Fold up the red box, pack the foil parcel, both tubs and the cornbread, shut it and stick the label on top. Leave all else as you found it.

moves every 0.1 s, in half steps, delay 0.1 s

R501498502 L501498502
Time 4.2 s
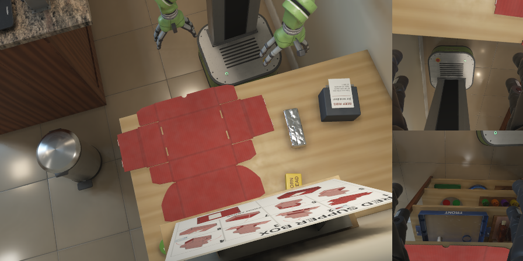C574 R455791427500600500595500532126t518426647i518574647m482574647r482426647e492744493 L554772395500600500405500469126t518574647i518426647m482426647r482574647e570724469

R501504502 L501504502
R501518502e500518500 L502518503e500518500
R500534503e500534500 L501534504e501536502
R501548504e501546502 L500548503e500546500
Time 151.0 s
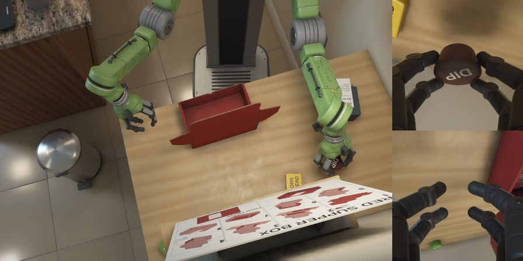C574 R432783337533592479590475535025t518479647i518520646m482521647r482479646e446748415 L589784301523589462585501553042t519529646i518471646m482475645r482525646e568747397

L474496625503488500500
L474498625501486502500
L468498621504482505500
L462498619508474507500
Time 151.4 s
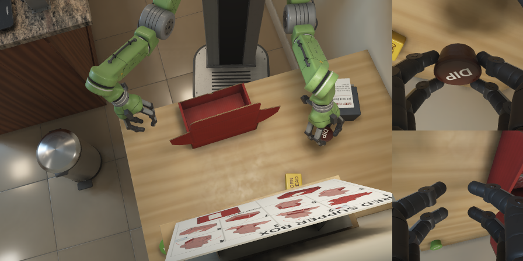C574 R432783337533592479590475535025t518479647i518520646m482521647r482479646e446748415 L583783326526590464580501560042t519529646i518471646m482475645r482525646e565755418

L454498615511464512500
L448498611513456518500
L443496608516450521500
L438494601516446521500
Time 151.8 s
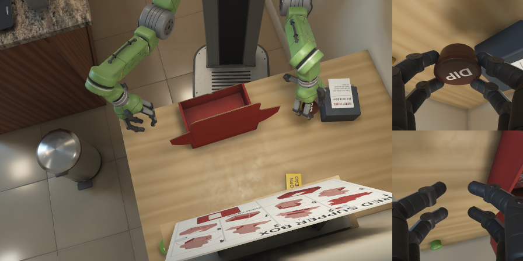C574 R432783337533592479590475535025t518479647i518520646m482521647r482479646e446748415 L573783349524594477561503579042t519529646i518471646m482475645r482525646e562754434

L430496587513446518500
Re500502500 L424496569511448512500e496458518
L415496544511450504500
L405496516508452497500e478472461
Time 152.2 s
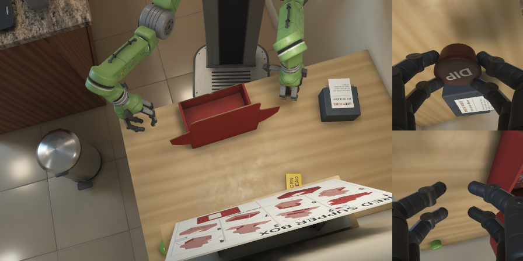C574 R432782337533592479590475535025t518479647i518520646m482521647r482479646e446748415 L558782366520598493528501596042t519529646i518471646m482475645r482525646e562746442

L396498488504454489500
Re499504498 L390498467501458484500e443460418
L387496460501460482500
L389498458500464480500
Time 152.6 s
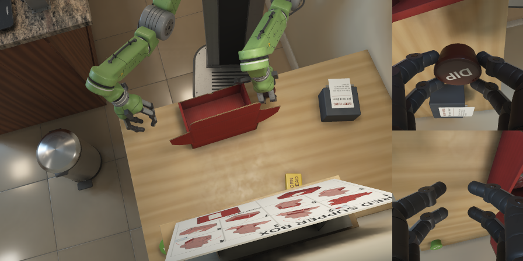C574 R432783337533592479590476535025t518479647i518520646m482521647r482479646e446749415 L537782363530595504496498600042t519529646i518471646m482475645r482525646e554738430

L398506461498466481500
L412520466498470484500e421472422
Re500492500 L443548478498480491500e446512445
Re500488500 L473574490498492497500e474546475
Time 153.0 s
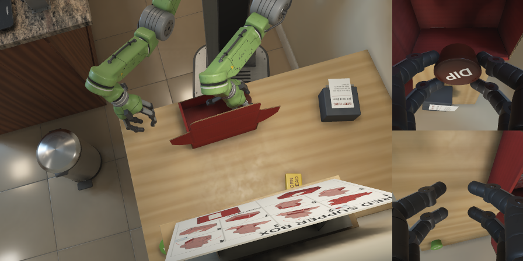C574 R432783337533592479590476535025t518479647i518520646m482521647r482479646e446749415 L517785355542590513472499596042t519529646i518471646m482475645r482525646e538728412

L496590501
L502594503498500501500
L504578502e499534496
L503558500
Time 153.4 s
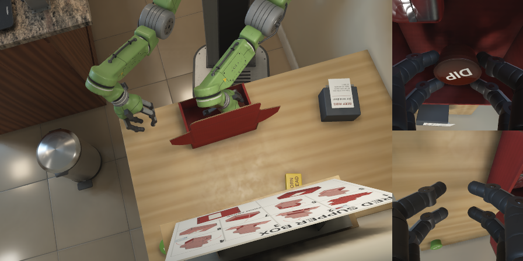C574 R432782337533592479590476535025t518479647i518520646m482521647r482479646e446748416 L515803354543589514470500595042t519529646i518471646m482475645r482525646e534738408

L500530500
hold
L501500502
hold
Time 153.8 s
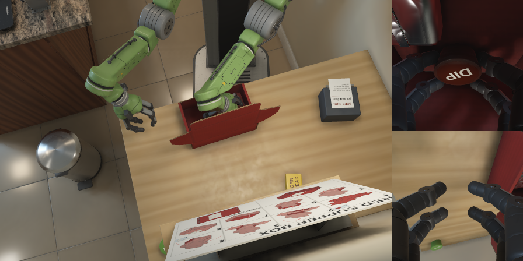C574 R432783337533592479590475535025t518479647i518520646m482521647r482479646e446748415 L515809354542590513470500595042t519529646i518471646m482475645r482525646e533741408

Lt500493498i500510497m500505499r500494498
Lt500497500i500504500m500502500r500498500
Lt500501500i500499500m500499500r500501500
Lm500499500r500501500
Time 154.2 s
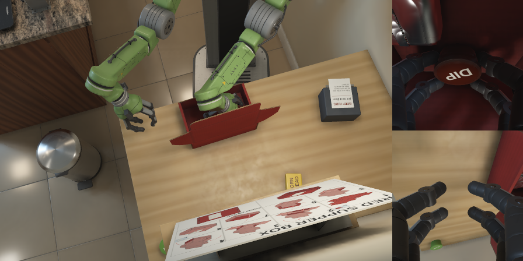C574 R432783337533592479590475535025t518479647i518520646m482521647r482479646e446748415 L515809354542590513470500596043t519529646i518470646m482475646r482525646e534741408

Lt500502500i500498500m500498500r500502500
Lt500502500i500497500m500498500r500502500
Lt500505500i500494500m500493500r500506500
Lt500512500i500487500m500487500r500514500
Lt500513500i500486501m500488501
